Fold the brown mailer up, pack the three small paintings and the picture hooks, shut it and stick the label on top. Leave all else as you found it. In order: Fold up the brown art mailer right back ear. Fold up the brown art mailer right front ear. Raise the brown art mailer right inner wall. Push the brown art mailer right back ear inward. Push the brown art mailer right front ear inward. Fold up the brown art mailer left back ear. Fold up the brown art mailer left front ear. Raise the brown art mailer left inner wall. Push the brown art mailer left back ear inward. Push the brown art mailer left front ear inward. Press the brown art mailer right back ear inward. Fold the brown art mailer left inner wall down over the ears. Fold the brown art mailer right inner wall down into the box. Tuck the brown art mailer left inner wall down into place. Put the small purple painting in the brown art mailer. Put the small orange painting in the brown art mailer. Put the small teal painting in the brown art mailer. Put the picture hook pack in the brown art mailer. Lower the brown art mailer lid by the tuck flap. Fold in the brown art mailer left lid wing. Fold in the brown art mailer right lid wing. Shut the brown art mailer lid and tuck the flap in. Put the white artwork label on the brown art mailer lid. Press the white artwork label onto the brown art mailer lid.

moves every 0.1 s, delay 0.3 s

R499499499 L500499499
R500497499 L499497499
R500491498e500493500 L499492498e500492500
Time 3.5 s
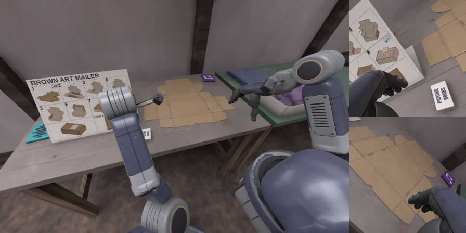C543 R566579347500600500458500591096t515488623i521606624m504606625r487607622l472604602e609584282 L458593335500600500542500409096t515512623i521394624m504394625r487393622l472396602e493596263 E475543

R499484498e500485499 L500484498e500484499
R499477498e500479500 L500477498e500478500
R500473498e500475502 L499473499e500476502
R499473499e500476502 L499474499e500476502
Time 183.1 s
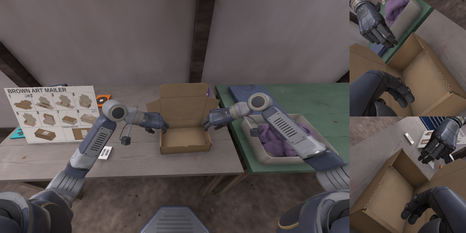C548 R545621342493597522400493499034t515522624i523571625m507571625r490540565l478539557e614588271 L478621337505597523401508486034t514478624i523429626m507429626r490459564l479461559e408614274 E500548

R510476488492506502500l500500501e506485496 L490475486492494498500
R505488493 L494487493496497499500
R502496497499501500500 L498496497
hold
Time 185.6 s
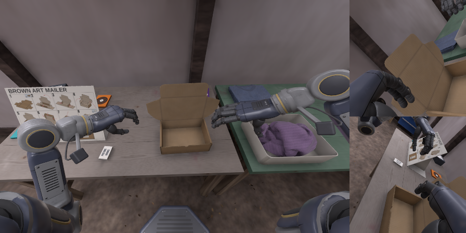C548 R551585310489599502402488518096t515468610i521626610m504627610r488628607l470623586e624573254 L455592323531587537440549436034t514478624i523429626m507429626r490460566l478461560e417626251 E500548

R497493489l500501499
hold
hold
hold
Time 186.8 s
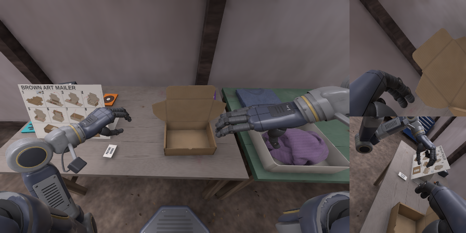C548 R549575296487599502402487517096t515467609i521627610m504628611r488628607l470623586e626569249 L451590323533582547454557433034t514478624i523429626m507429626r490460566l478461560e426630246 E500548

R498499498500500500500 B530494573
B529494570
B527494565
B524494557
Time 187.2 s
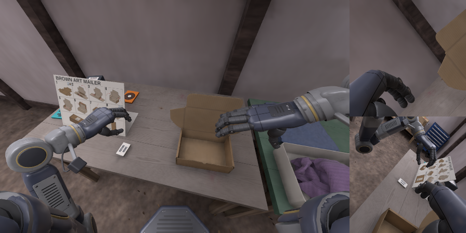C548 R549575296487599502402487517096t515467609i521627610m504628611r488628607l470623586e625569248 L451590322533582547454557432034t514478624i523429626m507429626r490460566l478461560e425630245 E500548

B520495547
B514496535
B508498521
hold
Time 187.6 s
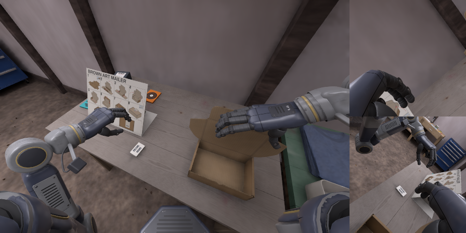C548 R549575296487599502402487517096t515467609i521627610m504628611r488628607l470623586e626569247 L451590322533582547454557432034t514478624i523429626m507429626r490460566l478461560e425630244 E500548

hold
hold
R500500500
hold
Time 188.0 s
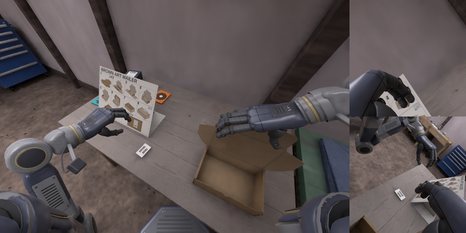C548 R549575295487599502402487517096t515467609i521627610m504628611r488628607l470623586e626569246 L451590322533582547454557432034t514478624i523429626m507429626r490460566l478461560e426630244 E500548

hold
hold
hold
R506494502500504500500
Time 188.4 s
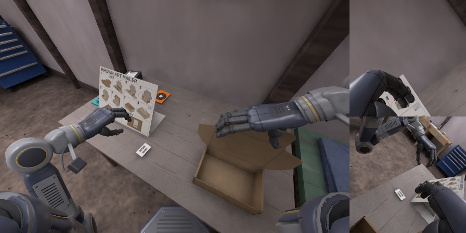C548 R549575296487599502402487517096t515467609i521627610m504628611r488628607l470623586e626569247 L451590322533582547454557432034t514478624i523429626m507429626r490460566l478461560e425630245 E500548

R513487508499508500500
R524477515499514500500
R532470521498520500500e503477488
R537466524498523500500e502471489
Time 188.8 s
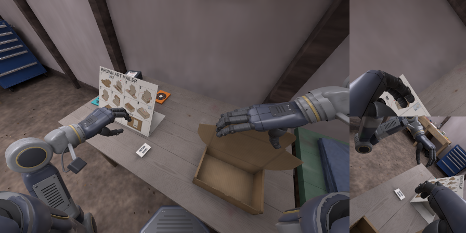C548 R549575296487599502402487517096t515467609i521627610m504628611r488628607l470623586e626569247 L451590322533582547454557432034t514478624i523429626m507429626r490460566l478461560e425630245 E500548

R539467525498524500500e501473489
R540479526498524501500e500482490
R540495526498524500500e500491488
R540514526498525500500e499500486 Le499500500
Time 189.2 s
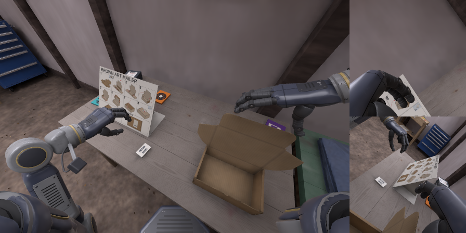C548 R563563305487599503411487545096t515467609i521627610m504628611r488628607l470623586e627560243 L451590322533582547454557432034t514478624i523429626m507429626r490460566l478461560e425630245 E500548

R540529526499525500500e499507485
R539536525499524500500
R538538525498524500500
R538539526498525500500e499508496
